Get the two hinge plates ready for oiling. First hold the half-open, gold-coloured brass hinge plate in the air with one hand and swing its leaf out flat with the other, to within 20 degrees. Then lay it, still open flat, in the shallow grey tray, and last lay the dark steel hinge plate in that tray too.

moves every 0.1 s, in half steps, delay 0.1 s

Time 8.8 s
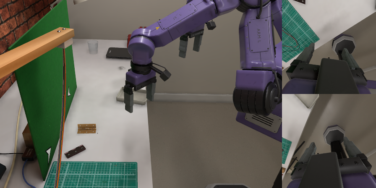C531 R553597490500600500569500572094e632536517 L501618421500600500569500572094e576525428

hold
L492502503500502500500
L481506508500506502500
L457514518502514502500
L430524528504524504497
L403532536504532504500
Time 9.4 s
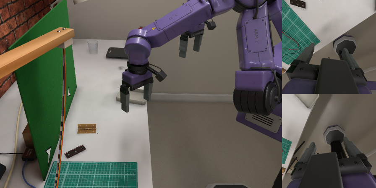C531 R553597490500600500569500572094e632536517 L497619423500600501573500569091e573526428

L387538542506536505500e395534495
L379540546506540505500
L378540548508540505497
L378542548506540505500
L377544546509540507500
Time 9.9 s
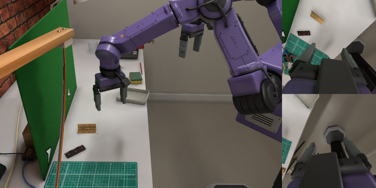C531 R552597490500600500569500572094e632536517 L472627433499600506589499545088e550533426

L383554546508540505500
L389564543510540505500e403600488
L414582533508540505500
L446596523508538505500
L475590512506528503500
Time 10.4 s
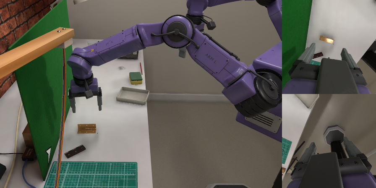C531 R552597490500600500569500572094e632536517 L448644442499599513599499513088e525556423

L490568505504516504500
L498538502
L500518502502502502500
hold
hold
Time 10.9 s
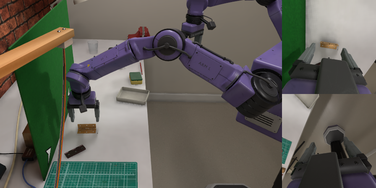C531 R553597490500600500569500572094e632536517 L447653443499599515600500506088e521562422

hold
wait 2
L502508498500500500497
L504520496500498500496
L504540496
L504554496498496500500
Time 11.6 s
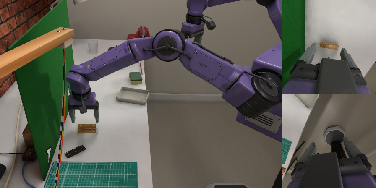C531 R553597490500600500569500572094e632536517 L447655443499599515600500507084e521563422

L502556498
L502548498
L500534500
L502524500
L500512500
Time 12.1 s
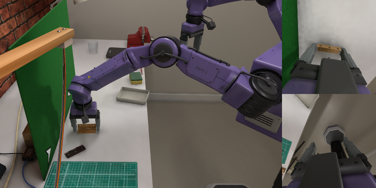C531 R552597490500600500569500572094e632536517 L447666442499599514600500508084e519569423

hold
hold
hold
hold
L500504500500500500497
hold
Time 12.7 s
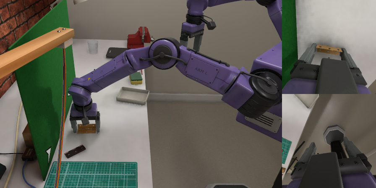C531 R553597490500600500569500572094e632536517 L447667442499599514600500508084e519569423

L500504500500500500497
hold
L500504500500500500497
hold
L500504500500500500497
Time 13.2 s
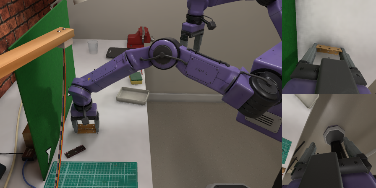C531 R553597490500600500569500572094e632536517 L447667442499599514600500508076e519569423

hold
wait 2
L500498500
L500486500
R494504501502498504500 L498464500502504506500
R486510503505496512500 L498434500505508514500e522440498
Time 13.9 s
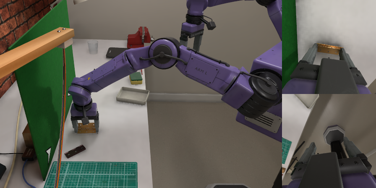C531 R552597490500600500569500572094e632536517 L447666442499599514600500508075e519569423

R470526504510490525500 L496412504512514527500e537410491
R451542508518484543500 L495398508518522545500
R431554512523480556500 L500398522523528556500
R419558511528478566500 L513406537523530562500
R414560509528476570500 L531422556523530562500
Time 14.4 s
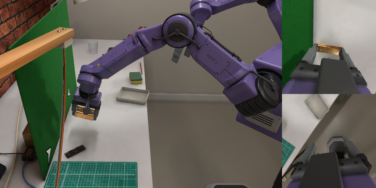C531 R541606492469594512559509580094e633537519 L447644446471591530594533494075e529545415

R414560507528474572500 L544442571523532562500
R420556507526474568500 L550458574523532560500
R428550502525476562500e472496458 L550470574521530556500
R436546501523478556500 L546474570520526552500
R436542501523478554500 L546476570520526550500
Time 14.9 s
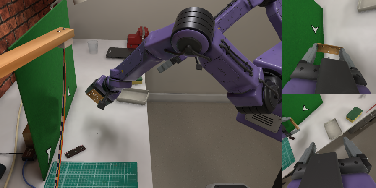C531 R523618494426564520537514592094e628538514 L458635461445564554568572483075e527546381

R434540504523478556500 L548476572522526552500
R426536504523476562500 L553476578523528556500
R416530501526476566500 L557476580525528560500
R409520498526476566500 L561474577525530560500
R405506498523478558500e438614503 L562476575525530560500
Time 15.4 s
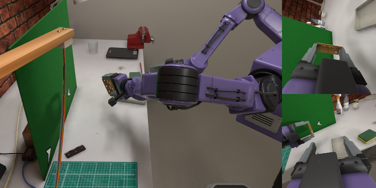C531 R508625495405527515518509598094e617551518 L468629477439532572533594487075e520566368

R418498499516482545500 L558480565522526550500
R438496501 L549490552515520535500e479530538
R462498501 L531496534509512517500
R482498502 L517500515
hold
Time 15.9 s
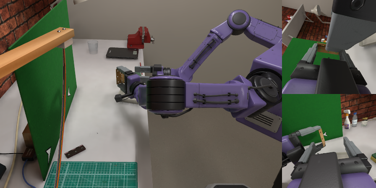C531 R493626495400503507507503600094e607570517 L479626489445504584502600497075e515577373

hold
hold
hold
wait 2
R492498503 L500500500500500500497
R483500507
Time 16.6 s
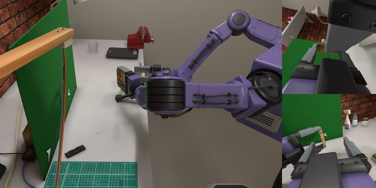C531 R493626495400503507507503600094e607570517 L479626488446504584503600497075e515577373

R469500513
R459500517502500500500
R461500517
R471500512
R487500509
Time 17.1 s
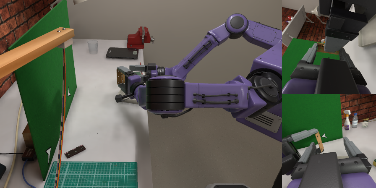C531 R486626498400503507507502600094e605575516 L479626489446504584503600497075e515577373

R499498510
R505500514
R507500515
R503500516
R502500518
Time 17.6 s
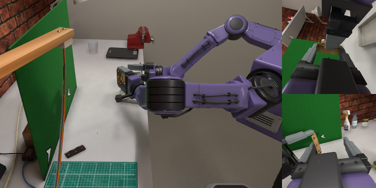C531 R485626500400503507507502600094e605575517 L479626489446504584503600497075e515577373

R498500518
R498500518
R495500516
R495500512
R497500506
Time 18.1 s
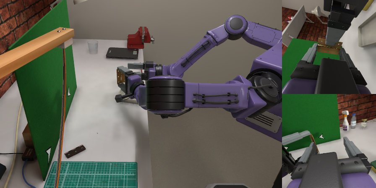C531 R485626504400503507507502600094e606575518 L479626489446504584503600497075e515577373

hold
hold
hold
hold
R514498501 L500498500500500500490
R526498502 L500498500500500500490
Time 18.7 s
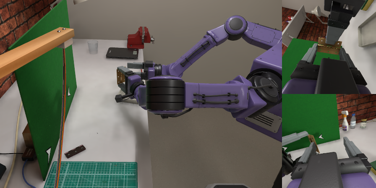C531 R485626505400503507507502600094e606576518 L479626488446504584503600497075e515577373

R524498502 L502500500500500500490e500478518
L502500502e501454532
Le502436552
Le505432560
R502500500 Le510428569
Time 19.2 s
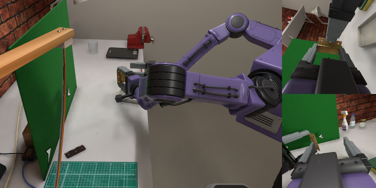C531 R488626505400503507507502600094e607573520 L479626489446504584503600497074e516568380

Le514430577
Le521432585
Le526436590
L500500500e532442596
Le538448599
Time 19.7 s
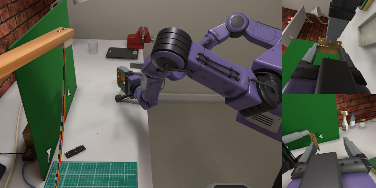C531 R488626505400503507507502600094e607573520 L479626489446504584503600497074e521553399

R500500500 Le543458603
Le549466604
Le553474606
R526500502 L502502504498498496500e554480594
R563496505 L505506510493494489500e546480564
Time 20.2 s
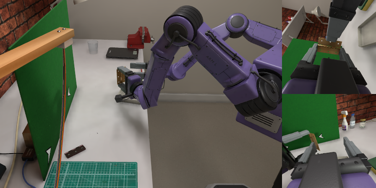C531 R488626505400503507507502600094e607573520 L479626488446504584503600497074e529546416

R601492514 L510516521486490475500e541474533
R620486524 L515524533477484460500e541464511
R628482537 L520534543468480449500e547460504
R626478548 L522536546463476441500
R621476550e585452555 L526540548463476437500
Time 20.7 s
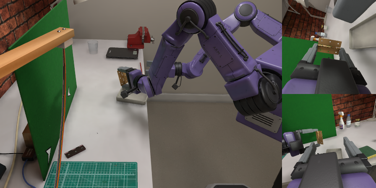C531 R514623510400503507507502600094e621560530 L481632496442535573533593482074e541539425

R612476549 L528538548462476435500
R592482540 L532538545462476435500
R567486529 L534538545462476435500
R538492517 L534542541462476435500
R517496509 L533546539462476435500
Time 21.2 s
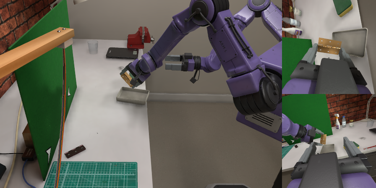C531 R533619518400503507507502600094e635553538 L488640506459578547576558470074e550539435

L531552530462476435500
L528558520462476435500
L523568510467480441500
L516576501472482450500
L510576497481488465500
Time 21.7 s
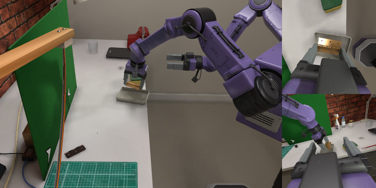C531 R533619519400503507507502600094e636552538 L494654511496598518597509476074e543556446

L504568498
L502554498
L502538498
L500522500
L500510500
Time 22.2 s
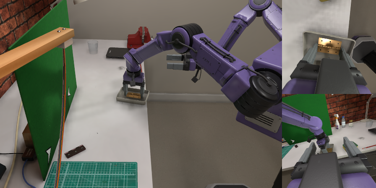C531 R533619519400503507507502600094e636552538 L494665510503599514598500479074e539566448

hold
hold
L500502500500500500510
L500502500500500500508
L500502500
hold
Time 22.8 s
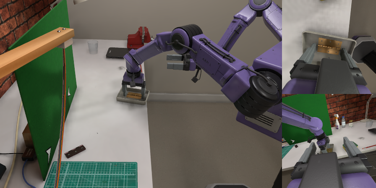C531 R533619519400503507507502600094e636553538 L494665510503599514598500479084e539567449

L500500500
L500488500
L500470500500500500503
L500436500500496500500
L497410492498492500500
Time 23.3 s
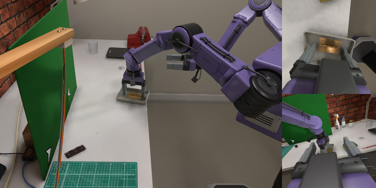C531 R533619519400503507507502600094e636553538 L494661510503599514598500479085e540564448

L483400467496484502500
L469412438496476500503
L452446408496472500500
L440476389496470498500e492460456
L438496379494472499500e486472457
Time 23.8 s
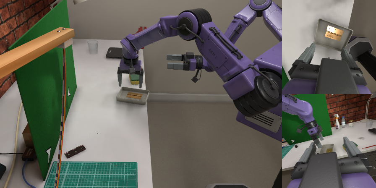C531 R533619519400503507507502600094e636553538 L489645499500599512600500494088e541552442

L436500377494470499500
L438502379494472501500
L438502379494470501500
L438502379494472501500
L440502379496472498500
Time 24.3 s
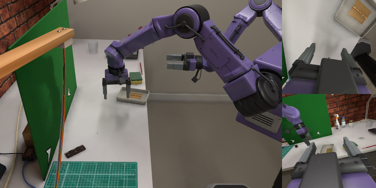C531 R533619519400503507507502600094e636553538 L473645470498600508598500519088e536547430

L440504379496472498500
L440504379496470498500
L438504379494470499500
L438502379494470499500e471516462
L440502379494472499500e471520462
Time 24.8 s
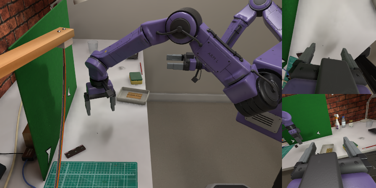C531 R533619519400503507507502600094e636553538 L460646446498600505593500538088e530547421

L440502381496472500500e469524460
L440506381496472498500e464532455
L442512382496472498500e462538455
L449526396496472498500e461548463
L459542419496476498500
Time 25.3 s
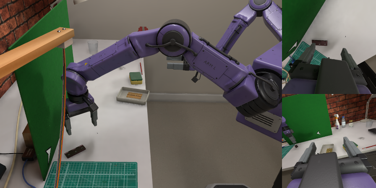C531 R533619519400503507507502600094e636552538 L446648417500600501581500559088e521555410

L476546454498484500500
L488540481498492500500
hold
L500510502
hold
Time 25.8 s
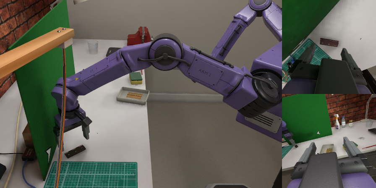C531 R533619519400503507507502600094e636553538 L442656411500600500576500565088e517562408

hold
hold
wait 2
L500510502500500500497
L498526504
L498546504502498500500
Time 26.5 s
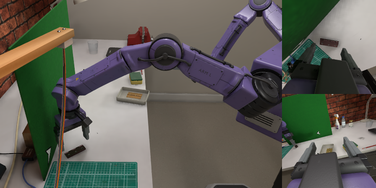C531 R533619519400503507507502600094e636553538 L442657411500600500576500565085e517564408

L498556502
L500550500
L500536500
L500518500
L500508500
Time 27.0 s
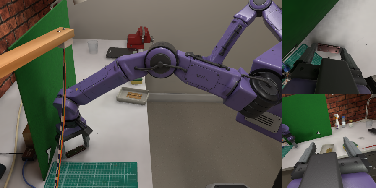C531 R533619519400503507507502600094e636553538 L442667412500600501576499565085e515570409

hold
L500500500500500500460
L500500500500500500460
L500500500500500500460
L500500500500500500490
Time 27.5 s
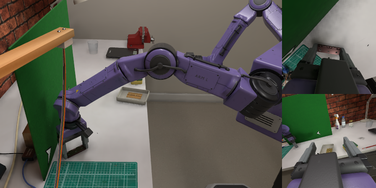C531 R533619519400503507507502600094e636553538 L442667412500600500576500565075e515570409

L500500500500500500490
L500500500500500500490
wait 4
L502486500
L502470500
L502436502500508500500
L506412505500514500500
L521402532500524500500
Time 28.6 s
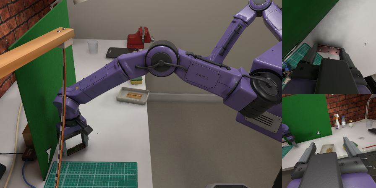C531 R533619519400503507507502600094e636553538 L442661412500600501577500564075e517564408

L539416563500528500500
L554446594498530500500
L561472609498530500500
L566492619498532498500e539468559
L566498619500532498500e537476557
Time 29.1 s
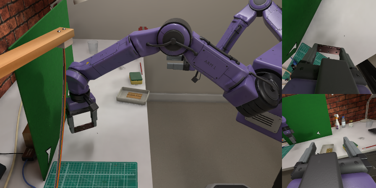C531 R533619519400503507507502600094e636553538 L452647428499600500589501546075e526551416

L566498619502532498500e537480555
L566496619502530500500
L566496619500530500500
L566498621500532500500
L566498619500532500500
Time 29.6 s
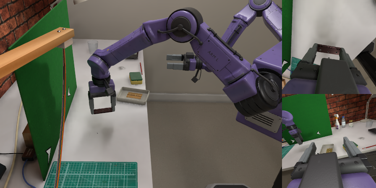C531 R533619519400503507507502600094e636553538 L465646452499600500597501526075e532547425

L566498619500532500500
L566498619500530500500
L566498619500530498500
L566498619502530498500
L564502617502530500500
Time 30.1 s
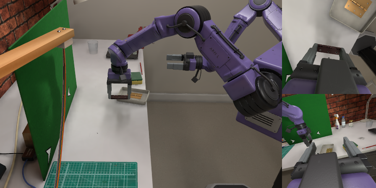C531 R533619519400503507507502600094e636553538 L480646478499600500600501502075e539549436

L559516605502530500500
L550528588500526500500
L531538556500520500500
L514538527502512500500
L502526504
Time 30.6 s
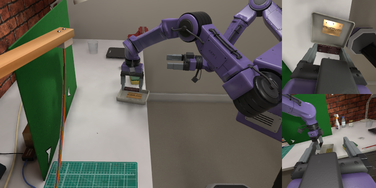C531 R533619519400503507507502600094e636552538 L493651500500600499598500480075e543557446

hold
hold
hold
hold
hold
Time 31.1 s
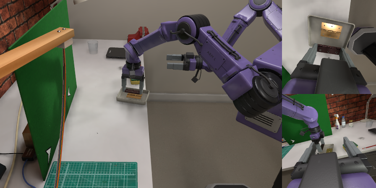C531 R533619519400503507507502600094e636553538 L493653501500600501598500478075e543557446

hold
L500508500
L498518502e503514510
L498536502498500500500
L496550504
L500554502
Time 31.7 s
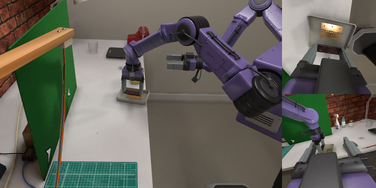C531 R533619519400503507507502600094e636553538 L492656501500600500598500479075e543559448

L498546500
L500532500
L500522500
L500512500
hold
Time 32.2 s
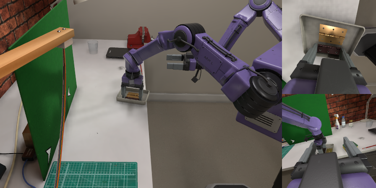C531 R533619519400503507507502600094e636553538 L492666501500600500598500479075e541566450

hold
hold
L500502500500500500510
L500502500500500500508
hold
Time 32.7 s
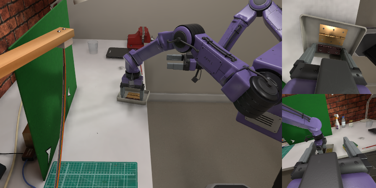C531 R533619519400503507507502600094e636553538 L492666501500600500598500479085e541566450

hold
L500496500
L500484500
L500458498
L500428496
L498404482500500500503
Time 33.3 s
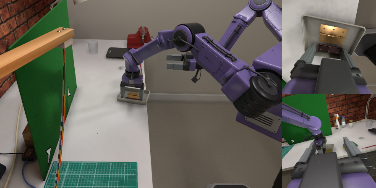C531 R533619519400503507507502600094e636553538 L492664501500600500598500479083e541564449

L497394460
L496400432498500500504
L494412408
L493424398498500500503
L492434400
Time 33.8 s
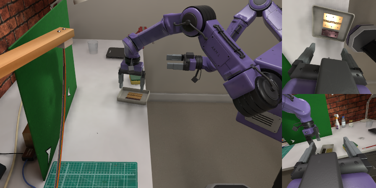C531 R533619519400503507507502600094e636553538 L491641489499600500598501478093e546544437

L493446416
L495462438
L497478462
Le506492496
hold
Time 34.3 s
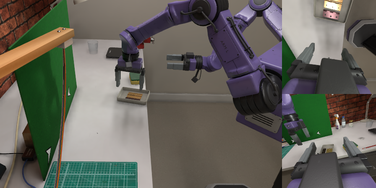C531 R533619519400503507507502600094e636553538 L490631474499600500598501479093e548536428

hold
hold
hold
hold
hold
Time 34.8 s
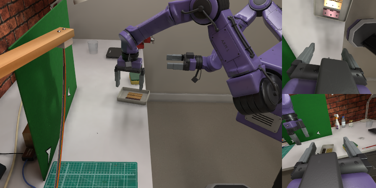C531 R533619519400503507507502600094e636553538 L490631474500600499598500479093e548536429

hold
hold
hold
hold
hold
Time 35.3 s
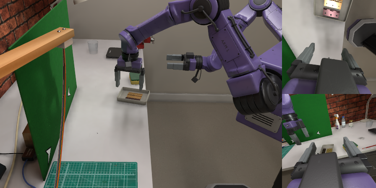C531 R533619519400503507507502600094e636553538 L490631474500600499598500479093e548536429

done
